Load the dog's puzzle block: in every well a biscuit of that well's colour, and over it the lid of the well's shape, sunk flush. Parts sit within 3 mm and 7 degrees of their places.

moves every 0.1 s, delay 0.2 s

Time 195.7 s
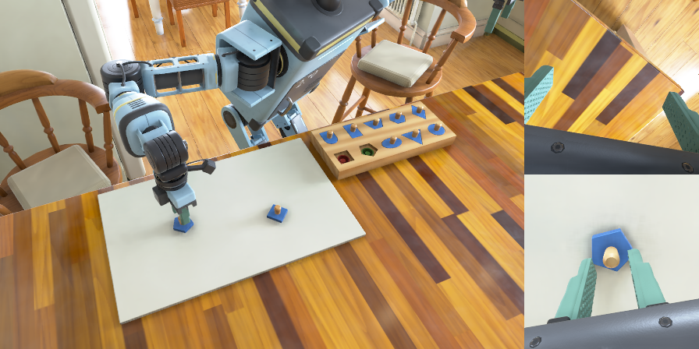C548 R451703398498600500560501420033e412652465 L674653544500600500568500573110e652632610

R500506500
R500503500
R500501500
hold
R500500500500500500476
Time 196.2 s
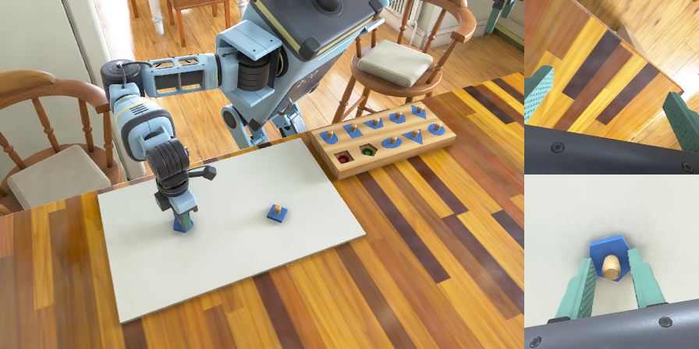C548 R451706398499600500560501420033e412652465 L674653544500600500568500573110e652632610

hold
hold
hold
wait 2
R500496500500500500493
R500490500
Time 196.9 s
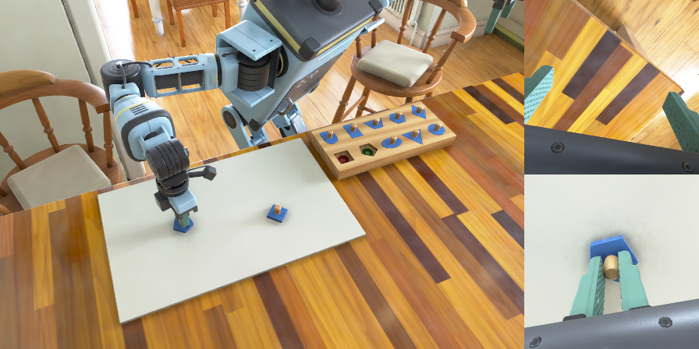C548 R451706398498600500560501420015e412652465 L674653544500600500568500573110e652632610

R503480501
R507470503e501498497
R518467506
R532471511e505489489
R543480515501499500500e507488485
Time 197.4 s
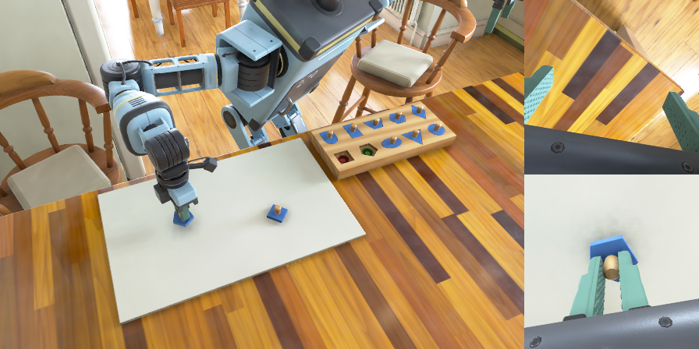C548 R453696399499600499559500420015e413651463 L674653544500600500568500573110e652632610

R548490517e509495480
R549497518e511502476
R550499519
R550500520
R549500520500499500500
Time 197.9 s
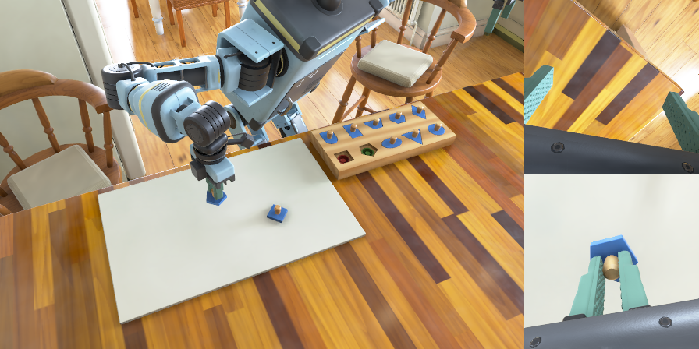C548 R478689407499600500560501420015e418648452 L674653544500600500568500573110e652632610

R549500520
R549499521
R548500522
R548500522
R548500523
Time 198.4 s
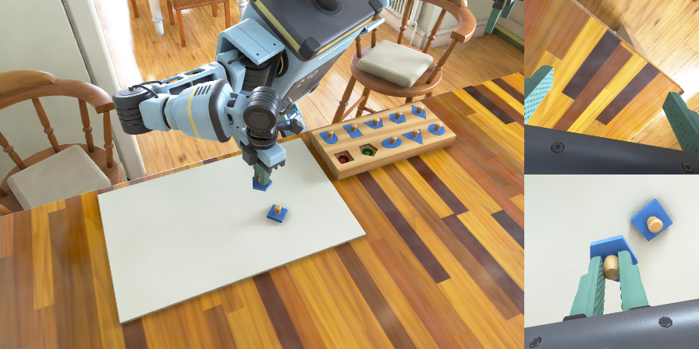C548 R502689418499600500561501421015e430651436 L674653544500600500568500573110e652632610

R548500524500499500500e554513463
R548500524e558506469
R547499524
R547500526e558498480
R546500526e554487486
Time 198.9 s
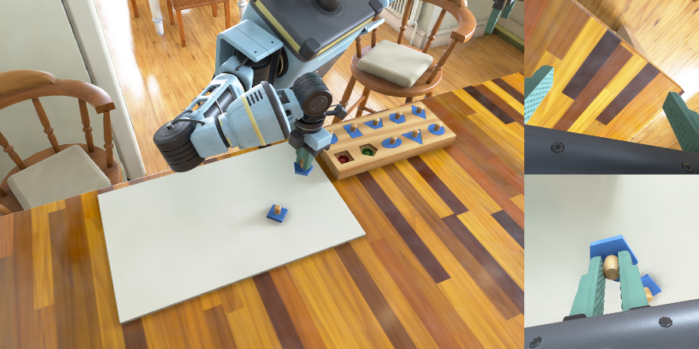C548 R531689432499600500562501421015e464659412 L674653544500600500568500573110e652632610

R546499526e554484491
R546499527e556484496
R545502528501499499500e553485500
R545504528e553490504
R540509525e549497507
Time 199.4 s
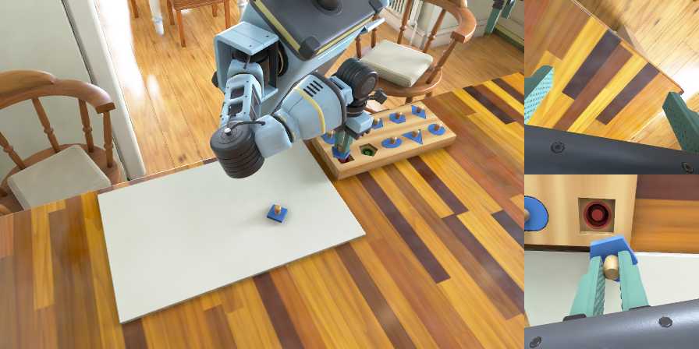C548 R556689447499600501562501421015e495651408 L674653544500600500568500573110e652632610

R533515521e539504507
R521519514
R510516506
R503510502
hold
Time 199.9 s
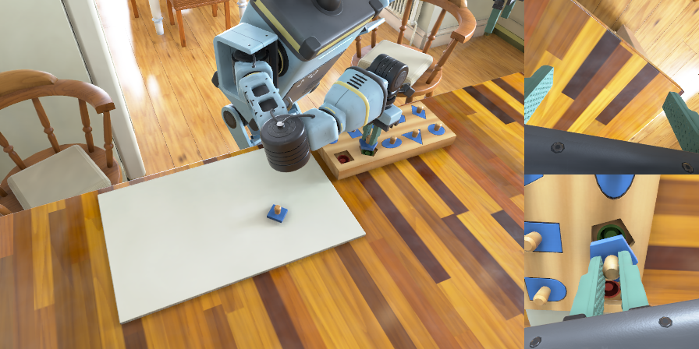C548 R574696459500600501562501422015e513653411 L674653544500600500568500573110e652632610

R500501500
hold
hold
R500503499499499500500
R500506500
R500508501
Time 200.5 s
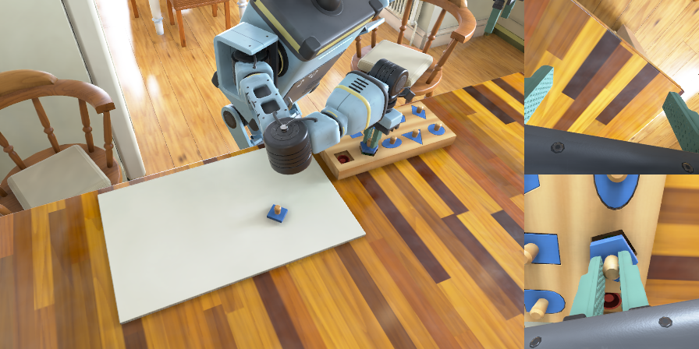C548 R574698459500600501562501422015e514654411 L674653544500600500568500573110e652632610

R500508500
R500508500
R500507500
hold
hold
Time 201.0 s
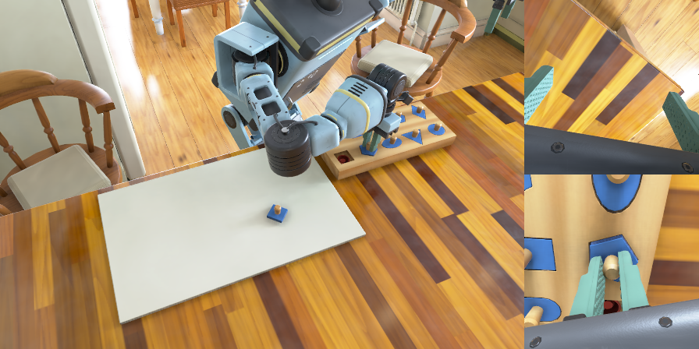C548 R574701459500600501563501422015e514656411 L674653544500600500568500573110e652632610

R500501500500500500513
hold
hold
hold
R500498500
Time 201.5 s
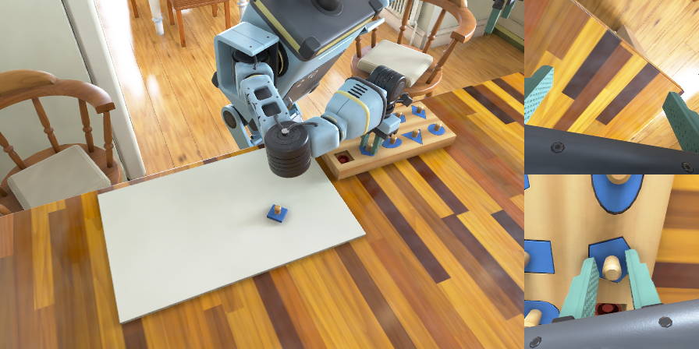C548 R574702459500600501563501422028e514656411 L674653544500600500568500573110e652632610

R499488500
R497478498500500500505
R486477489
R474481479
R465489473
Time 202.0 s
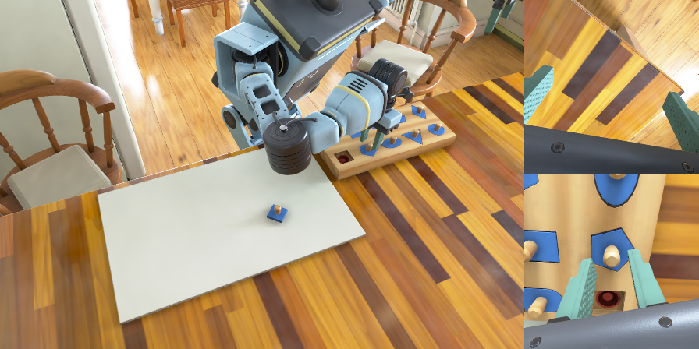C548 R572695457500600501563500422033e511653410 L674653544500600500568500573110e652632610

R462496470
R461499469e445502498
R461500469e445502502
R461500469e446503506
R461500469e449502510
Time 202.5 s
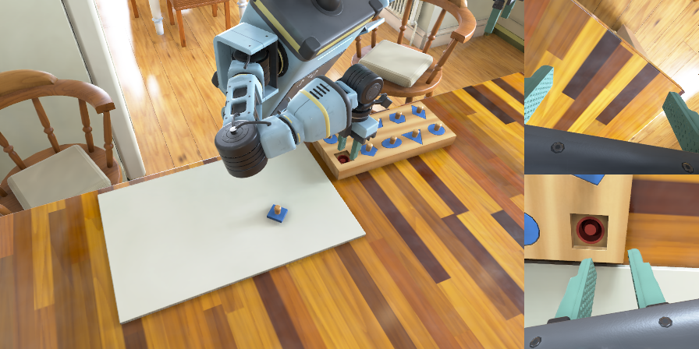C548 R551692440500600500563500422033e482654409 L674653544500600500568500573110e652632610

R462500469
R462500469
R461500469
R461501469500500500500
R462502469
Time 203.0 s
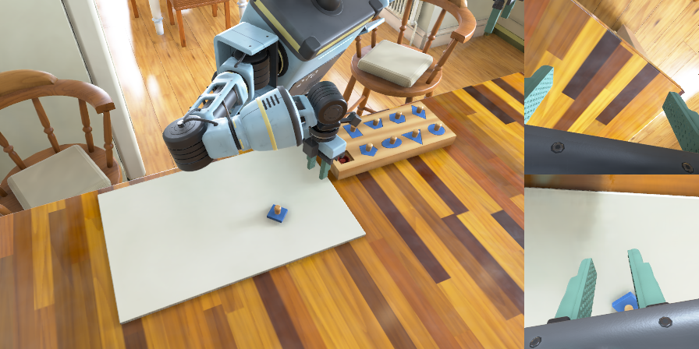C548 R530692423500600500563500422033e455655416 L674653544500600500568500573110e652632610

R463503470
R467507474
R474511478
R484512486
R493511494
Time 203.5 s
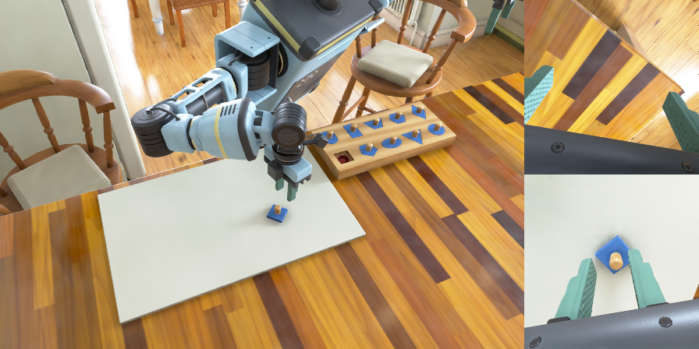C548 R513694409500600500563500422033e440656425 L674653544500600500568500573110e652632610

R498506498
hold
hold
R500509501
R501517502
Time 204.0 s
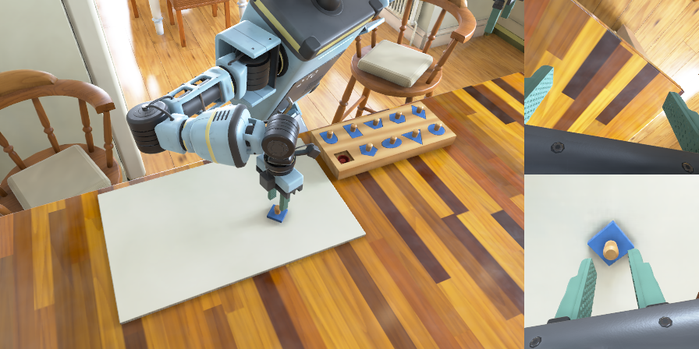C548 R509698406500600500563500422033e436656428 L674653544500600500568500573110e652632610

R500519502
R500516501
R500511500
R500506500
hold
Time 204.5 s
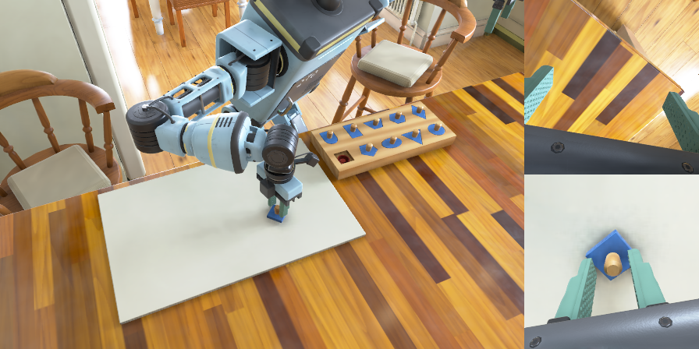C548 R509706407499600500563500422033e436656429 L674653544500600500568500573110e652632610

hold
R500500499500500500476
hold
hold
hold
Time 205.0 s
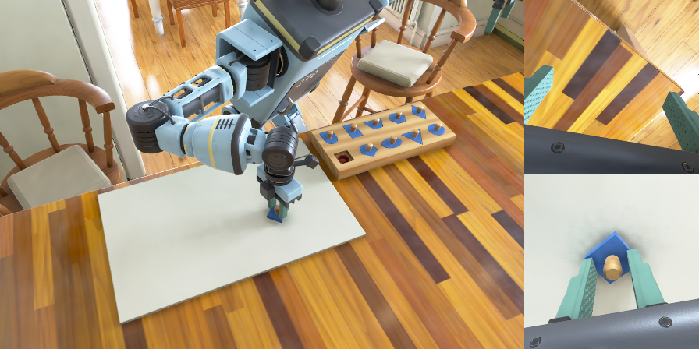C548 R509707407500600500563500422017e436657429 L674653544500600500568500573110e652632610

R500499501
R500493501
R501485500500500500493
R503475503500503500500
R507467507500506500500
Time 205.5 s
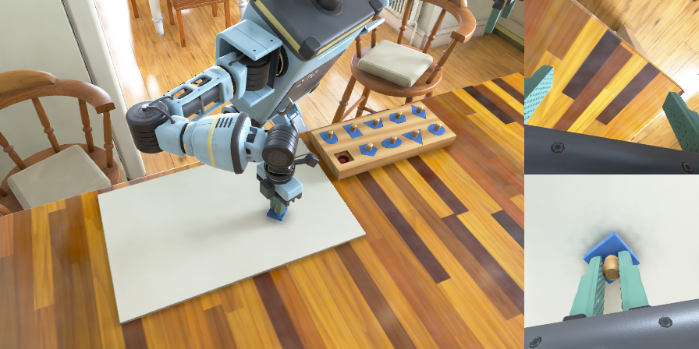C548 R509705407500600500563500422015e436656429 L674653544500600500568500573110e652632610

R518467517500510500500
R527474526501513501500
R534484532501514501500
R537493534500514500500e535495479 Le500500500
R537498535500514500500
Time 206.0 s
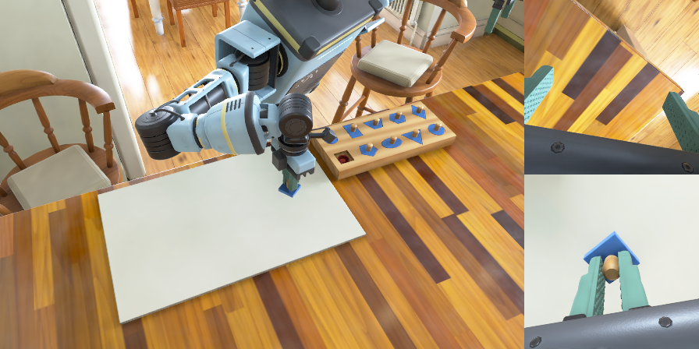C548 R521689417499600500547501412015e447656421 L674653544500600500568500573110e652632610

R537499536500514500500
R538501536501515500500
R538501535501515499500
R538503535500515499500e552492489
R536506534500514500500
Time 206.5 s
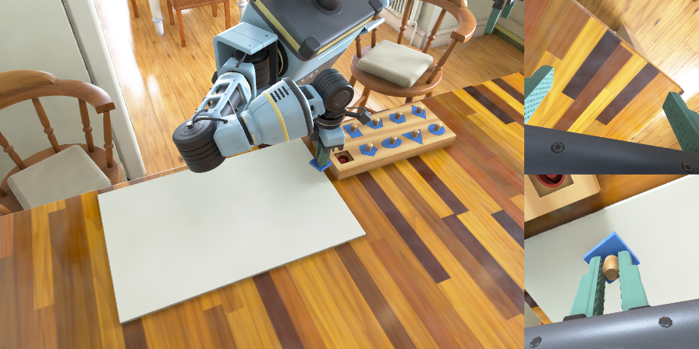C548 R539689435499600501524501403015e466654412 L674653544500600500568500573110e652632610

R531512529500514499500
R523518521500514499500
R513518512500512499500
R505513505501509500500
R501507501
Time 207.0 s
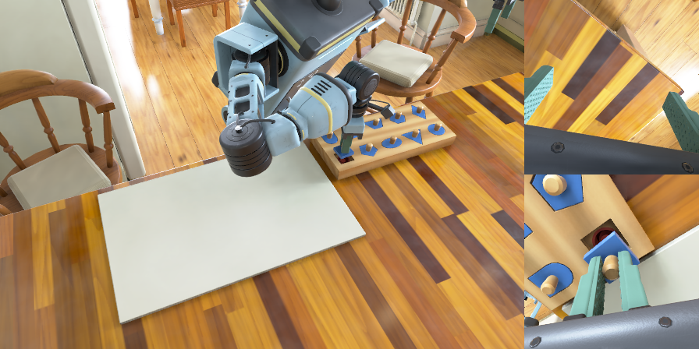C548 R556696451500600500496500400015e492653408 L674653544500600500568500573110e652632610

hold
hold
hold
R500503500
R500506500499500500500
R500508500
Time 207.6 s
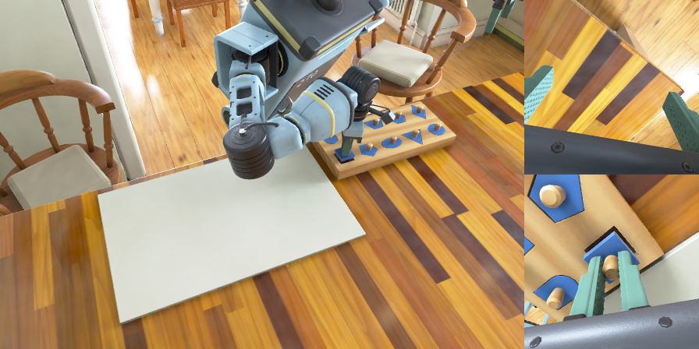C548 R556698451500600501492501400015e493655408 L674653544500600500568500573110e652632610

R500508500
R499508500
R500506500
R500503500
R500501500
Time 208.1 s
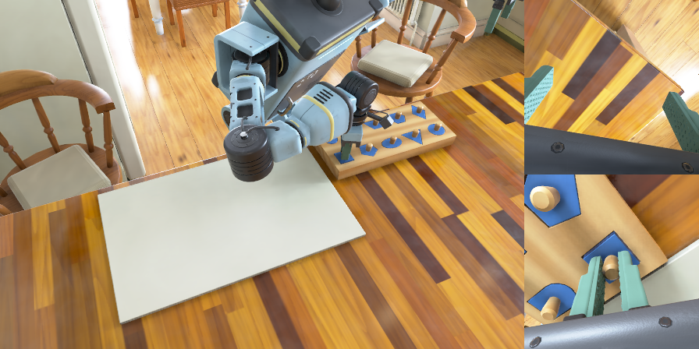C548 R556702451500600501492501400015e492657408 L674653544500600500568500573110e652632610

hold
hold
R500501500500500500513
hold
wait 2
R500493500
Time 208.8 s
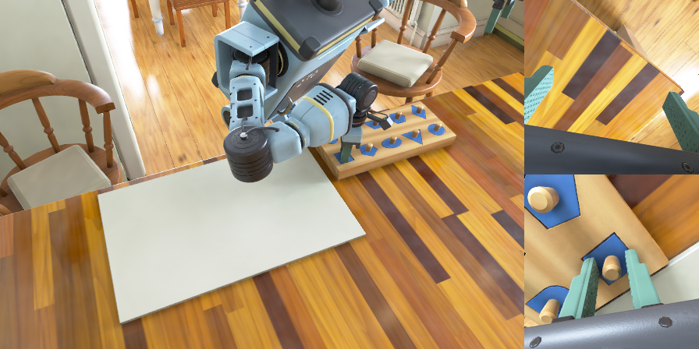C548 R556702451500600501492501400028e492657408 L674653544500600500568500573110e652632610

R500482500
R500470500500500500540e502482501
R500461501500500500540e502478501
R500459501500500500540e504478502
R500462500500500500540
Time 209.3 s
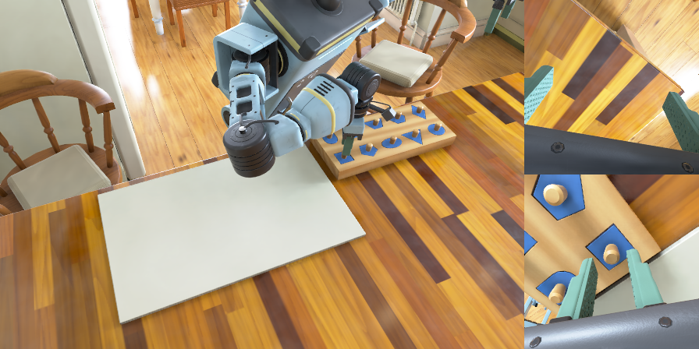C548 R556690451500600501492501400045e493650408 L674653544500600500568500573110e652632610

R500470500500500500530
R500480500e500487502
R499491500e499490502
R500496500e500495501
R500499500
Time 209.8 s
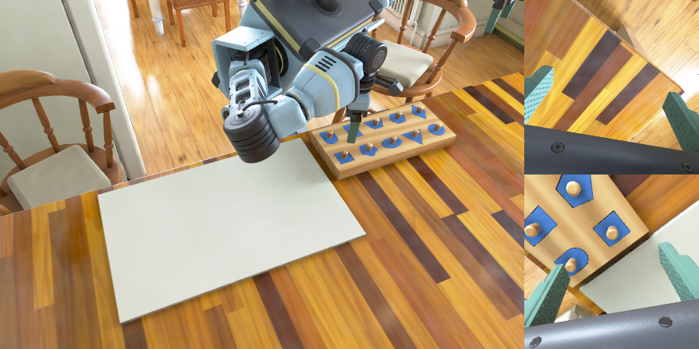C548 R556677451500600500492500400090e494642410 L674653544500600500568500573110e652632610

hold
hold
hold
hold
hold
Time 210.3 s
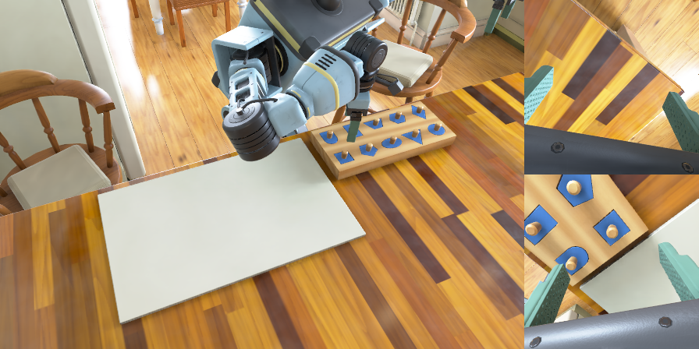C548 R556676451500600501492501400090e494642410 L674653544500600500568500573110e652632610

hold
hold
hold
hold
hold
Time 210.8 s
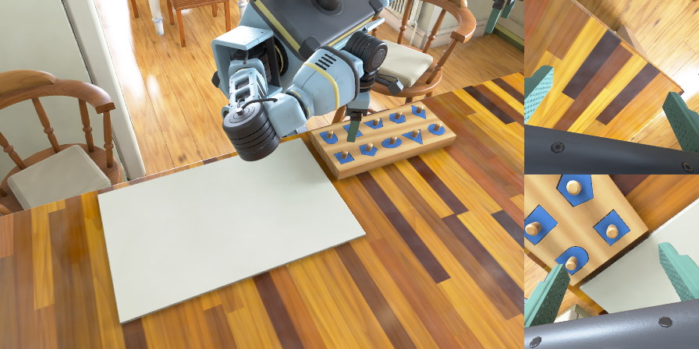C548 R556676451500600500492501400090e494642410 L674653544500600500568500573110e652632610

done
